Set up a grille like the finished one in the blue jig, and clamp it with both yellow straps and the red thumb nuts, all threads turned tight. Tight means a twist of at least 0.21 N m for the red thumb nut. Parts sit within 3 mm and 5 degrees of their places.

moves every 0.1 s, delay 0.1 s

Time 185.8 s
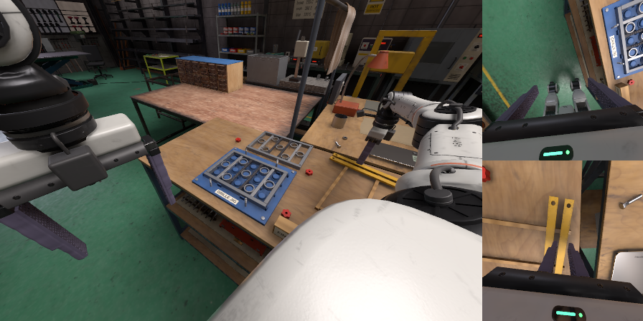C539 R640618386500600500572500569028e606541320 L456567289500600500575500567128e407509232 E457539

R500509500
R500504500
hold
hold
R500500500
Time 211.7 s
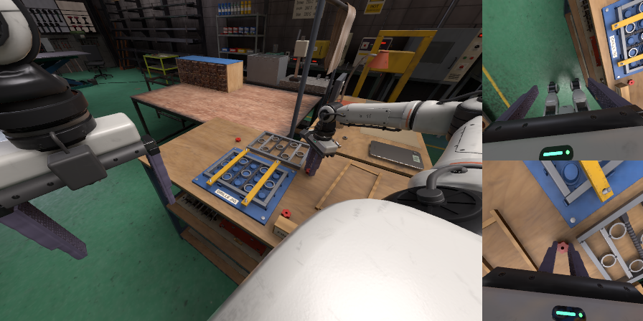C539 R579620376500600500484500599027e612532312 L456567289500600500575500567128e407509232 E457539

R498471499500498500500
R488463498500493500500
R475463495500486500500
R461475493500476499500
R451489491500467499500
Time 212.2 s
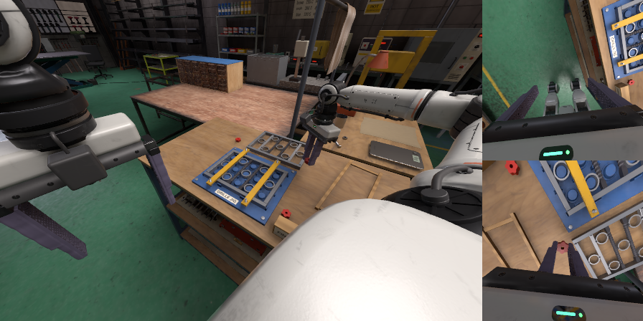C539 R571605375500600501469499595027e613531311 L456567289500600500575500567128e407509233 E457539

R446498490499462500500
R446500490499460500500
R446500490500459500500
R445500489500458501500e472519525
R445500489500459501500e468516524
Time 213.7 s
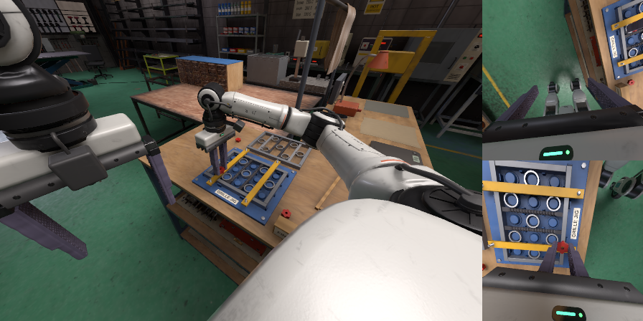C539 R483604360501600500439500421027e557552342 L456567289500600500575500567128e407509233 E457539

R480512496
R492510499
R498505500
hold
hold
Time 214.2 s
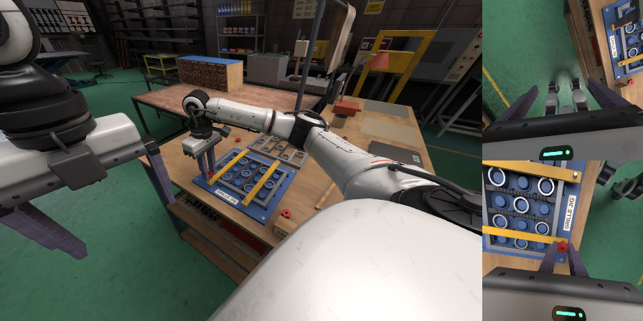C539 R475608359500600500443500418027e547554342 L456567289500600500575500567128e407509232 E457539

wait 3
R500501500500498500500
R500502500500497500500
R500503500500494500500
R501504499500489500500
R501505499500488500500
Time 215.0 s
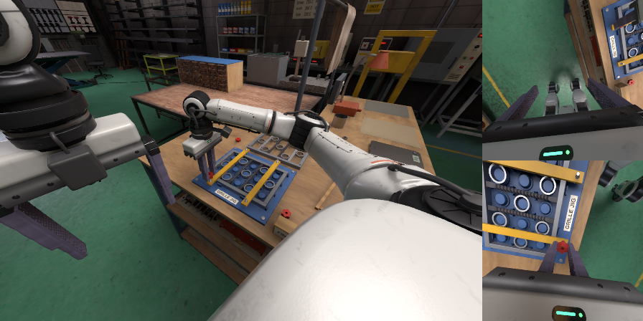C539 R475608359500600500447500415027e548554342 L456567289500600500575500567128e407509232 E457539

R500506500500489500500
R500506500500491500500
R500505500
R500503500
hold
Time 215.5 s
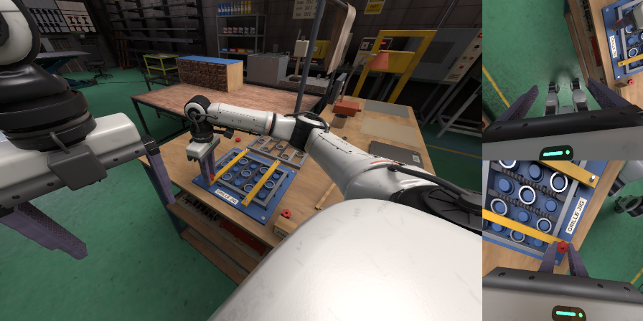C539 R476611359500600500463500407027e548555342 L456567289500600500575500567128e407509232 E457539

R500501500
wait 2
R500501500500523500500
R500501500500547500500
R500501500500555500500
R500501500500556500500
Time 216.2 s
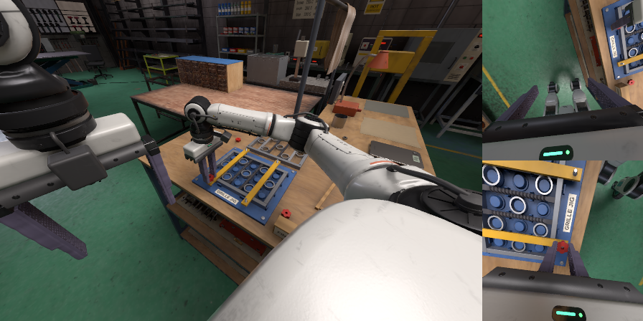C539 R475612359500600500434500425027e548555342 L456567289500600500575500567128e407509232 E457539

R500501500500556500500
R500501500500556500500
R500501500500556500500
R500501501500556500500
R500501501500556500500
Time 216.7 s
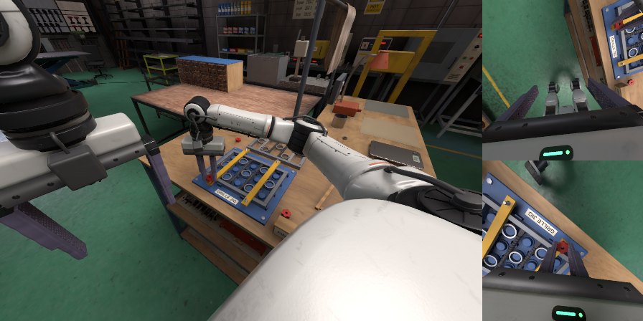C539 R475612359500600500402500519027e547557342 L456567289500600500575500567128e407509232 E457539

R501501501500556500500
R501501500500556500500
R501500500500556500500
R501500500500556500500
R501500500500556500500e501499500
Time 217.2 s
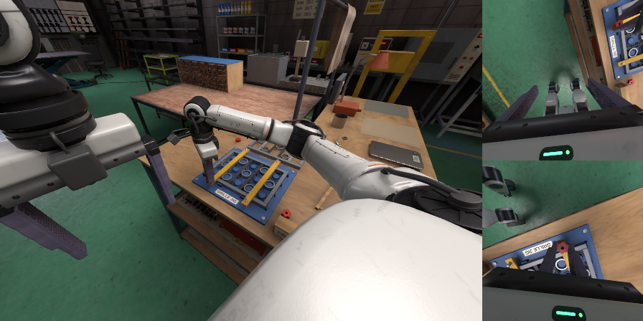C539 R475612359500600500468500595027e547560341 L456567289500600500575500567128e407509232 E457539

R501500500500556500500
R501500500500556500500
R501500500500556500500e501501500
R501500500500556500500e502497501
R501500500500556500500
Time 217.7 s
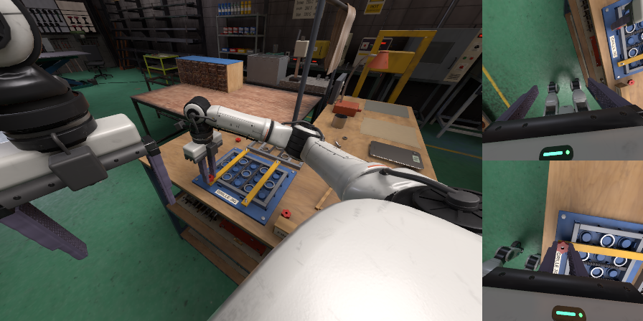C539 R475612359500600500573500568027e547560341 L456567289500600500575500567128e407509232 E457539

R501500499500556500500
R501500499500556500500
R501500499500556500500e502497501
R501500499500556500500
R501500499500556500500
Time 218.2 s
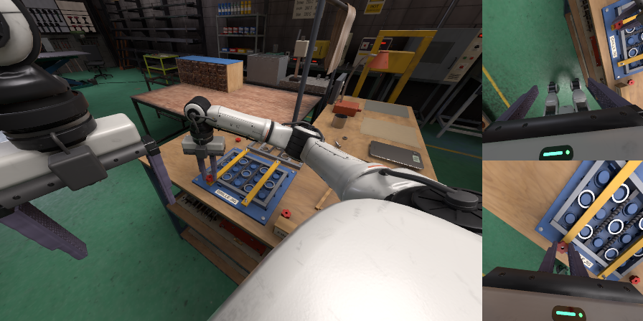C540 R475612359500600500598500480027e547561341 L456567289500600500575500567128e407509232 E457539

R501500499500556500500
R500500499500556500500
R500500499500556500500
R500500499500552500511
R500500499500533500500
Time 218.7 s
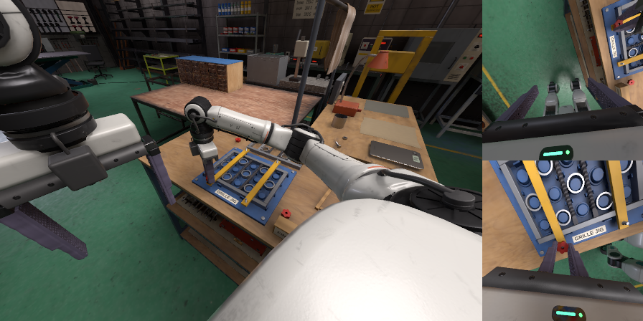C539 R475612359500600500532500405027e546563340 L456567289500600500575500567128e407509232 E457539

hold
hold
hold
hold
R500500501500476500500
R500500501500452500500
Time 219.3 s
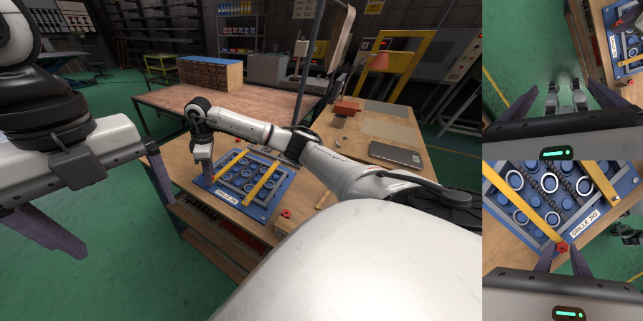C539 R475612359500600500507500400038e546563340 L456567289500600500575500567128e407509232 E457539

R500499500500443500500
R500500500500442500500
R500500500500441500500
R500500501500442500500
R500500500500442500500
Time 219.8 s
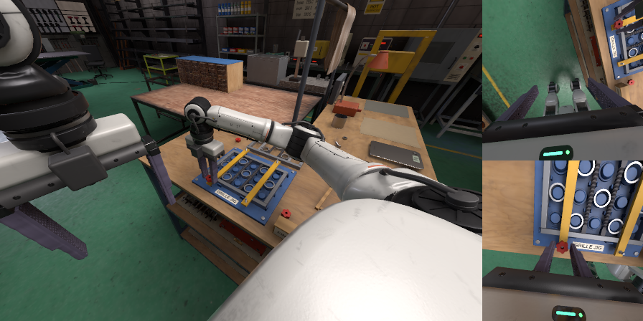C539 R475612359500600500586500449038e547561341 L456567289500600500575500567128e407509232 E457539

R500500500500442500500
R500500500500442500500
R500500500500442500500
R500500500500442501500
R500499500500442501500
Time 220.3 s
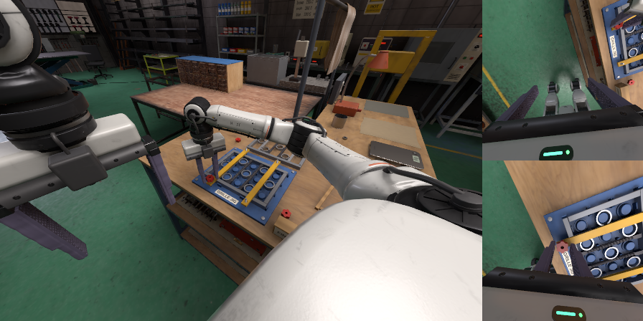C539 R476612359501600500585499552038e547558342 L456567289500600500575500567128e407509232 E457539

R500500500500441500500
R500500500500441500500
R500500500500442500500
R500500500500442500500
R500500500500442500500
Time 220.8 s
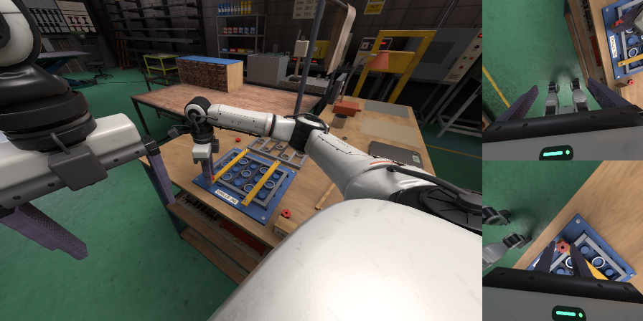C539 R475612359500600500482500598038e548555342 L456567289500600500575500567128e407509232 E457539

R500500500500442500500
R500500500500442500500
R500500500500442500500
R500500500500442500500
R500500500500442500500
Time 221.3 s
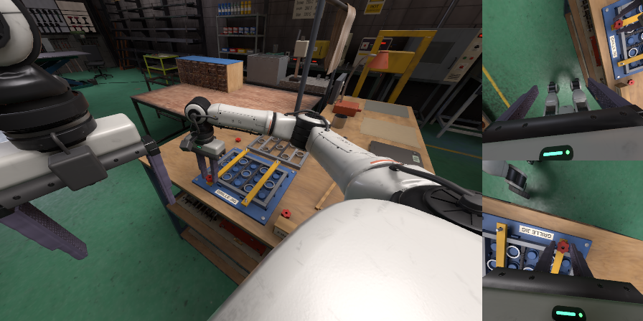C539 R476612359500600500408500539038e549553342 L456567289500600500575500567128e407509232 E457539

R500500500500442499500
R500500500500446500462
R500500500500466500500
R500500500500487500500
hold
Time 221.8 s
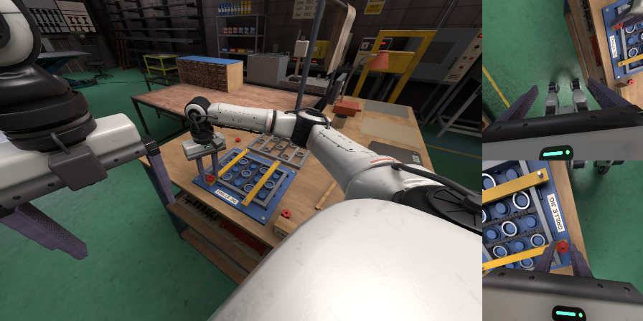C539 R476612359500600500414500449038e549552343 L456567289500600500575500567128e407509232 E457539

hold
hold
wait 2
R500500500500525500500
R500500500500549500500
R500500500500557500500
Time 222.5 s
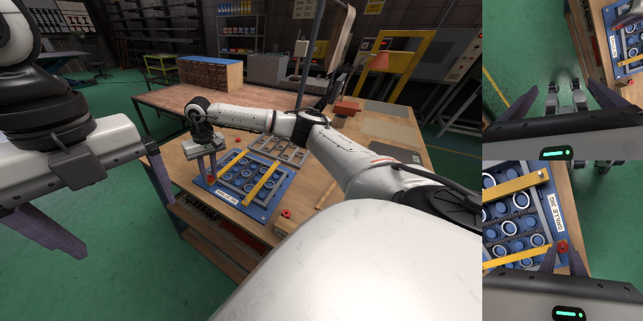C539 R475612359500600500405500470027e548552343 L456567289500600500575500567128e407509232 E457539

R500500500500558500500
R501500500500558500500
R501500500500558500500
R501500500500559500500
R501500500500559500500
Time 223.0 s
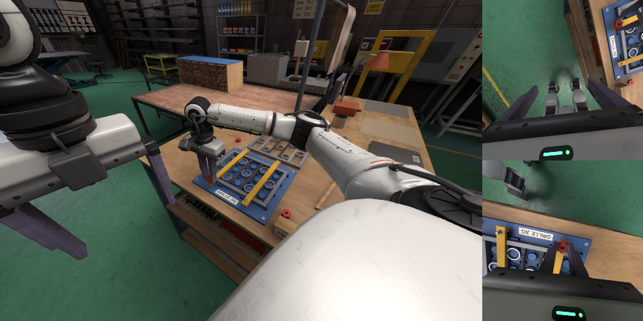C539 R475612359500600500421500562027e548554342 L456567289500600500575500567128e407509232 E457539

R501500500500558500500
R501500500500558500500
R501500500500558500500
R501500500500558500500
R501500500500559500500
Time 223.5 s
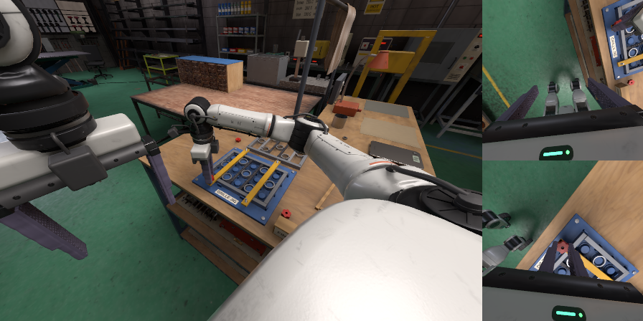C539 R475612359500600500519500598027e548556342 L456567289500600500575500567128e407509232 E457539

R501500500500559500500
R501500500500558500500
R501500500500558500500
R501500499500558500500
R501500499500558500500
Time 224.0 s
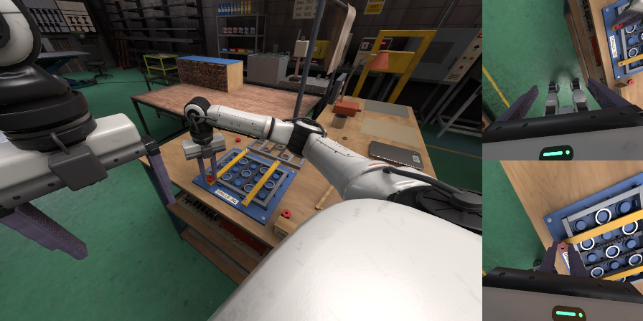C539 R475612359500600500596500529027e547558341 L456567289500600500575500567128e407509232 E457539

R501500499500558500500
R500500499500558500500
R500500500500559500500
R500500500500559500500
R500500500500558500500
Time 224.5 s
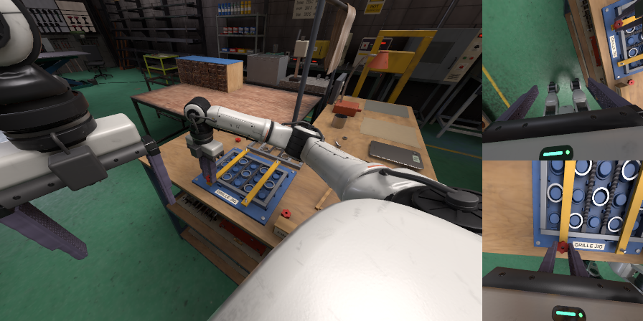C539 R475612359500600500561500421027e546562340 L456567289500600500575500567128e407509232 E457539

R500500500500554500511
R500500500500534500500
R500500500500512500500
hold
hold
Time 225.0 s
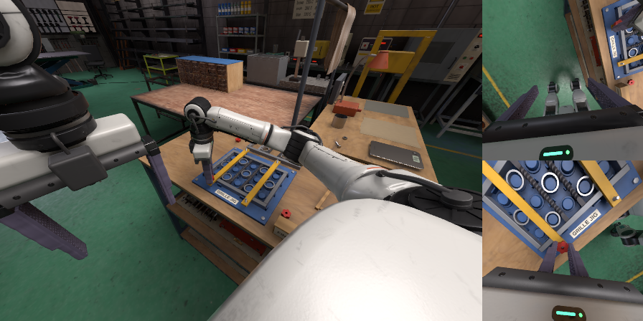C539 R475612359500600500503500400038e545564340 L456567289500600500575500567128e407509232 E457539

hold
hold
hold
R500500500500476500500
R500500500500452500500
R500500500500443500500
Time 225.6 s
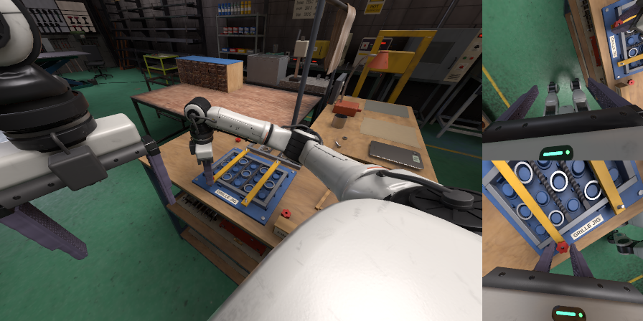C539 R475612359500600500527500404038e546563340 L456567289500600500575500567128e407509232 E457539

R500500500500442500500
R500500500500442501500
R500500500500442501500
R500500500500442500500
R500500500500441500500
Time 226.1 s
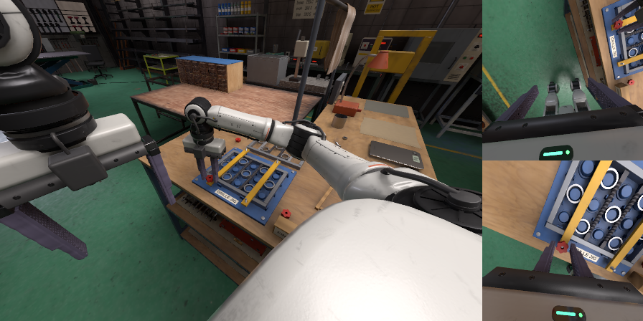C539 R475612359500600500598500479038e547560341 L456567289500600500575500567128e407509232 E457539

R500500500500441500500
R500500500500442500500
R500500500500442500500
R500500500500442500500
R500500500500442500500
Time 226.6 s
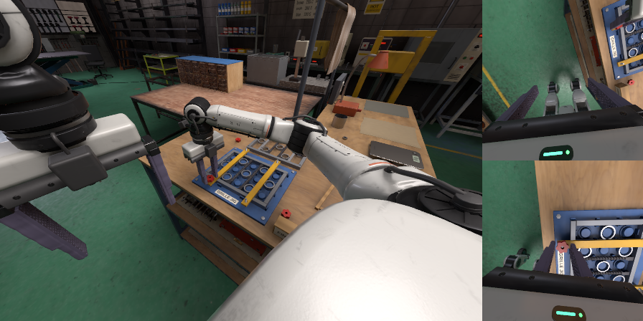C539 R475612359500600500563500577038e547557342 L456567289500600500575500567128e407509232 E457539

R500500500500442500500
R500500500500442500500
R500499500500442500500
R500500500499442500500
R500500500499442500500
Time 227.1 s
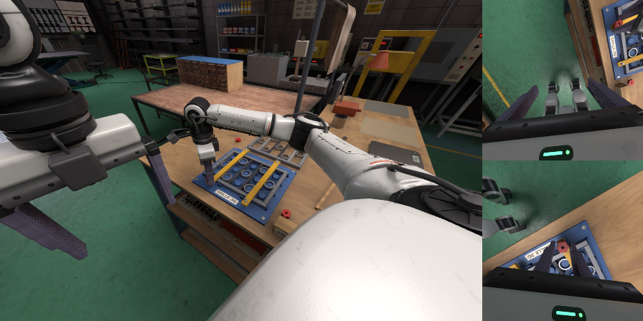C539 R475612359500600500461500592038e548555342 L456567289500600500575500567128e407509232 E457539

R500500500500442500500
R500500500500442500500
R500500500500441500500
R500500500500441500500
R500500500500442500500
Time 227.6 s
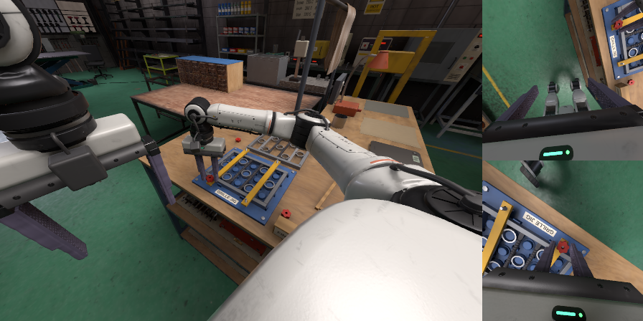C539 R476612359500600500400500507038e548553342 L456567289500600500575500567128e407509232 E457539

R500500500500446500462
R500500500500466500500
R500500500500488500500
hold
hold
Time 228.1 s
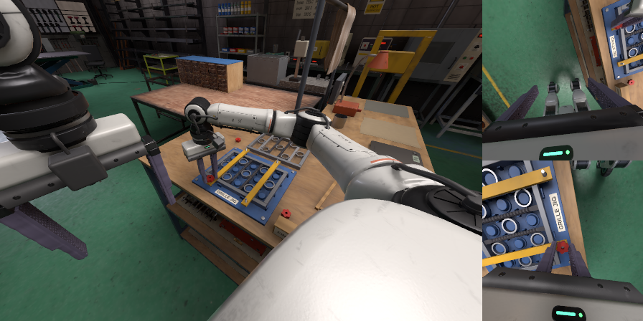C539 R475612359500600500415500447027e549552343 L456567289500600500575500567128e407509232 E457539

hold
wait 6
R501500501500524500500
R501500501500548500500
R501500501500557500500
R501501501500559500500
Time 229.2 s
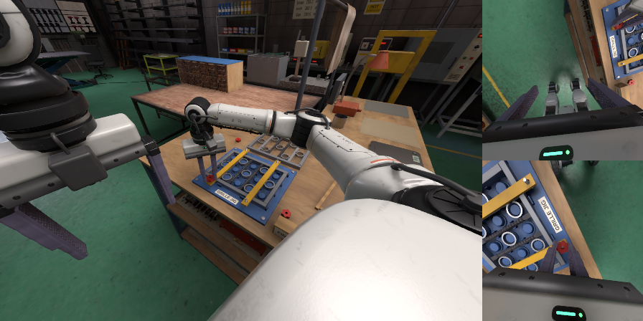C539 R475612359500600500402500479027e549552343 L456567289500600500575500567128e407509232 E457539

R501501501500559500500
R501501501500559500500
R501501501500559500500
R501501501500558500500
R501501501500558500500
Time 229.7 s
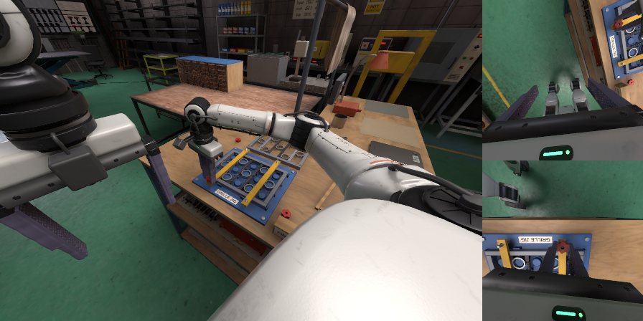C539 R475612359500600500436500577027e548554342 L456567289500600500575500567128e407509233 E457539

R501501501500559500500
R501501501500559500500
R501501501500559500500
R501501501500559500500
R501501500500558500500
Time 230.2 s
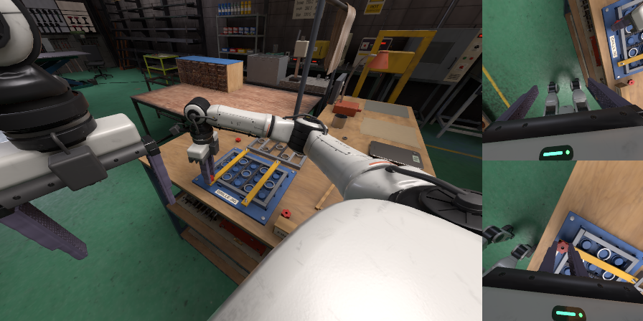C539 R475612359500600500539500592027e547556342 L456567289500600500575500567128e407509233 E457539

R501501500500558500500
R501501500500558500500
R501501500500558500500
R501501500500558500500
R501501500500558500500
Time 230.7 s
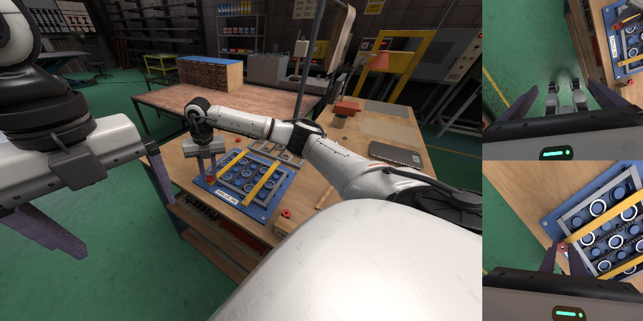C539 R475612359500600500600500508027e547559341 L456567289500600500575500567128e407509232 E457539

R501501500500559500500
R501501500500559500500
R501501500500558500500
R500501500500558500500
R500501500500554500511
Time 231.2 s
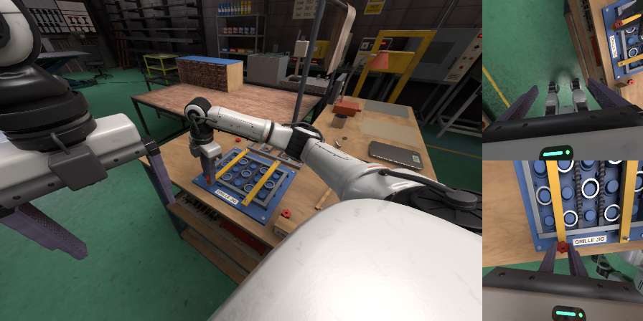C539 R475613359500600500553500415027e546562340 L456567289500600500575500567128e407509232 E457539

R500501500500534500500
R500501501500512500500
hold
R500500500
hold
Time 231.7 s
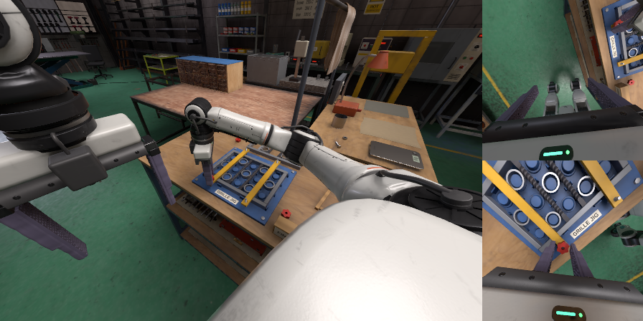C539 R476613359500600500504500400038e546564340 L456567289500600500575500567128e407509232 E457539

hold
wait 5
R499500500500476500500
R499500500500452500500
R500500500500443500500
R500500500500442500500
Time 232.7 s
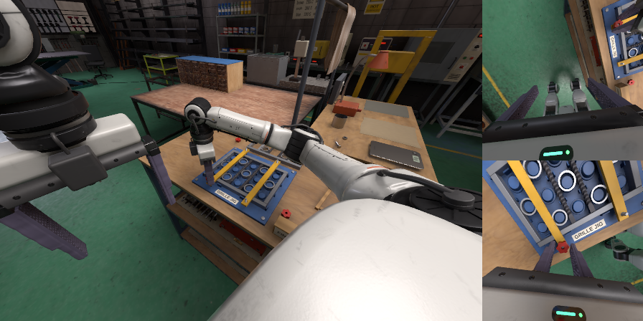C539 R475613359500600500548500412038e546562340 L456567289500600500575500567128e407509232 E457539

R501500500500442500500
R500499500500442500500
R500500500500442500500
R500500500500442500500
R500500500500442500500
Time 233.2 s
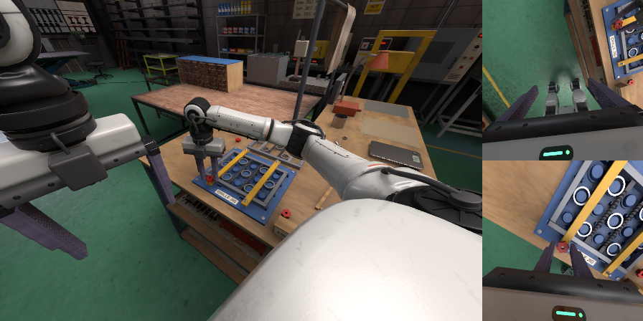C539 R475613359500600500600500491038e547559341 L456567289500600500575500567128e407509232 E457539

R500500500500441501500
R500500500500441501500
R500500500500442500500
R500500500500442500500
R500500500500442500500
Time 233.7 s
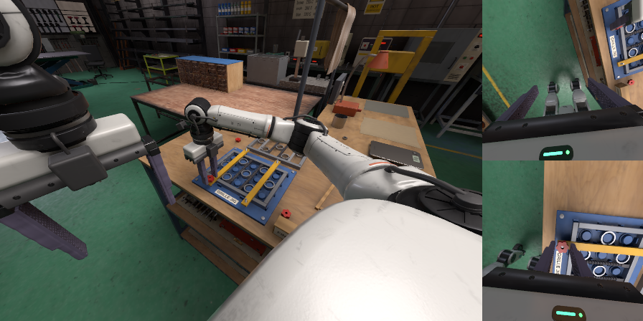C539 R475613359500600500554500584038e548557342 L456567289500600500575500567128e407509232 E457539

R500500500500442500500
R500500500500442500500
R500500500500442500500
R500500500500442500500
R500500500500442500500
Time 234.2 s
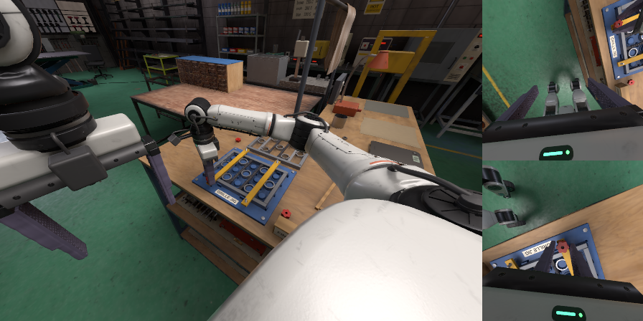C539 R475613359500600500450500587038e548554342 L456567289500600500575500567128e407509232 E457539

R500500500500442500500
R500500500500442500500
R500500500500441500500
R500500500500441500500
R500500500500446500462
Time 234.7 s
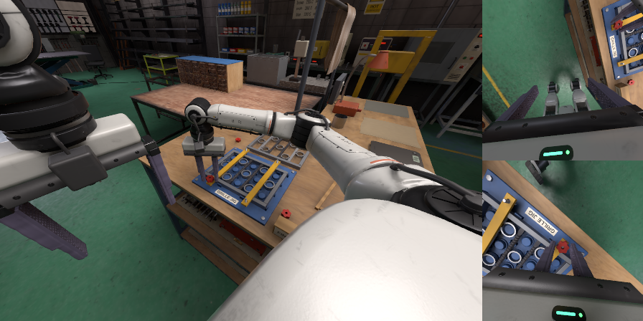C539 R475613359500600500401500485038e549552343 L456567289500600500575500567128e407509232 E457539

R500500500500467500500
R500500500500488500500
hold
hold
hold
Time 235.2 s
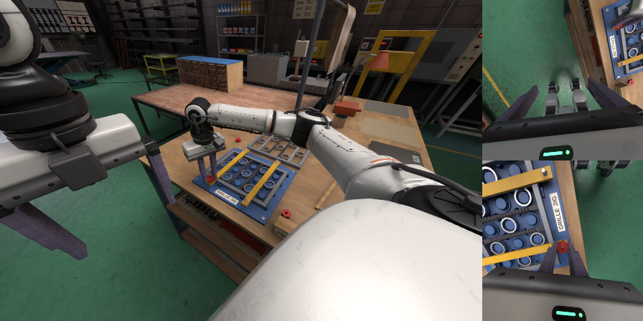C539 R475613359499600500416499446027e549552343 L456567289500600500575500567128e407509232 E457539

R500500500500524499500
R500500500500549499500
R500500500500558499500
R500500500500558499500
R500500500500558499500
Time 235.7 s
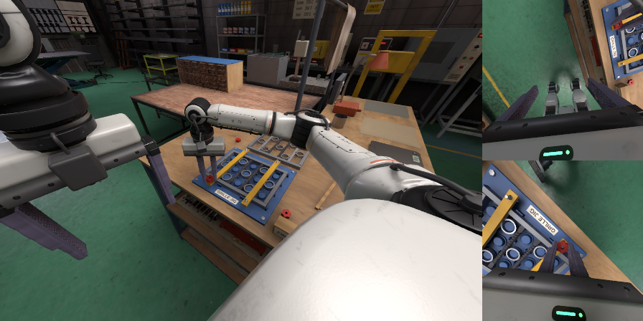C539 R475613359500600500401500511027e548553343 L456567289500600500575500567128e407509232 E457539

R500500500500558500500
R500500500500558500500
R500500500500559500500
R500500500500559500500
R500500500499558500500
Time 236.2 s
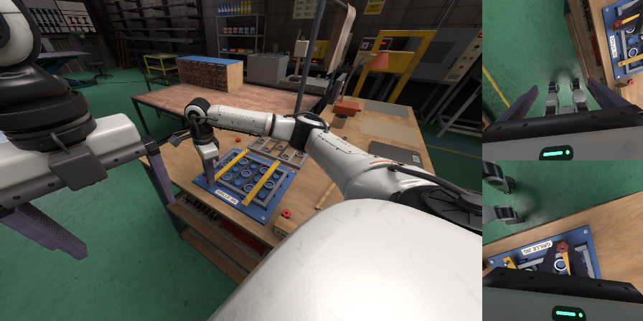C539 R475613359500600500465500594027e548555342 L456567289500600500575500567128e407509232 E457539

R500500500499558500500
R500500500500558500500
R500500500500558500500
R500500500500559500500
R500500500500559500500
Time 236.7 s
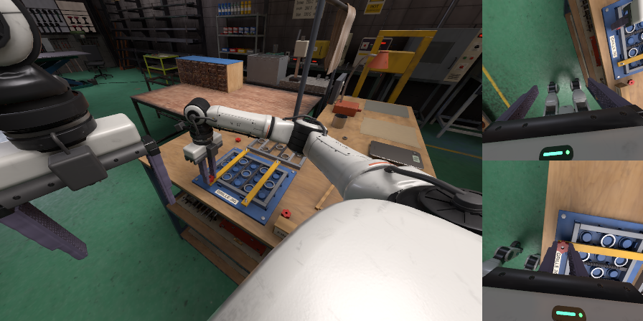C539 R475613359500600500566500575027e547557342 L456567289500600500575500567128e407509232 E457539

R500500500500558501500
R500500500500558501500
R500500500500558501500
R500500500500558500500
R500500500500559500500
